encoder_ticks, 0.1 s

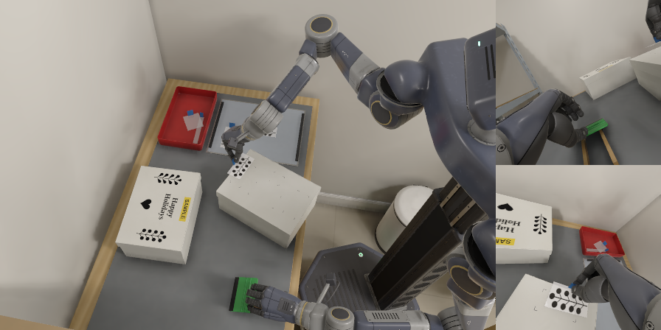R joints 66 88 -103 107 56 -75 104, 473 -320 162, 1 22 -98, 59 -79 -17, 0, tips 15 43 125, 17 53 126, 6 45 64, -10 41 58, -22 41 53. L joints -66 -15 55 99 63 -29 -41, 484 75 82, 40 -45 -80, -77 32 -56, 20, tips 15 -29 125, 21 -64 125, 4 -64 125, -12 -65 122, -27 -67 110. Torso joints 675. Base. Camera 587 380 1209, -12 -53 -84, -98 21 1
2805,3053,879,3265,2685,1192,3233,0,15,43,125,17,53,126,6,45,64,-10,41,58,-22,41,53,1299,1876,2672,3178,2770,1717,1580,20,15,-29,125,21,-64,125,4,-64,125,-12,-65,122,-27,-67,110,675,0,0,2048

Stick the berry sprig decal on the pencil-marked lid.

2801,3052,875,3266,2675,1189,3241,0,16,51,122,18,44,123,6,45,65,-11,42,57,-21,41,53,1298,1877,2673,3177,2770,1716,1579,19,15,-30,124,21,-64,125,4,-64,125,-12,-65,122,-27,-66,110,675,0,0,2048
